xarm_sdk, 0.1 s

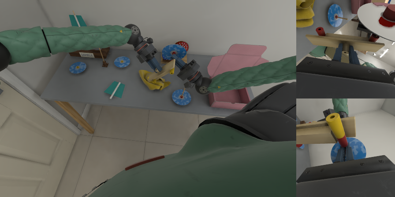R 542 -398 284, 81 42 41, -37 -16 91, 4. L 553 -320 230, -69 -34 -64, -60 -23 77, 20. Base. Camera 124 -41 750, 48 -25 -84, -46 -89 0
right.set_servo_cartesian([542.3, -398.4, 283.7, 66.0, 1.6, 116.5])
right.set_gripper_position(35)
left.set_servo_cartesian([553.3, -319.6, 230.3, 129.9, -2.3, -65.8])
left.set_gripper_position(158)
base.move(0.0, 0.0, 0.0)

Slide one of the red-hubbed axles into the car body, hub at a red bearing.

right.set_servo_cartesian([542.0, -398.6, 283.9, 66.1, 1.5, 116.5])
right.set_gripper_position(197)
left.set_servo_cartesian([553.3, -319.5, 230.6, 129.9, -2.3, -65.9])
left.set_gripper_position(1)
base.move(-0.1, -0.1, 0.0)
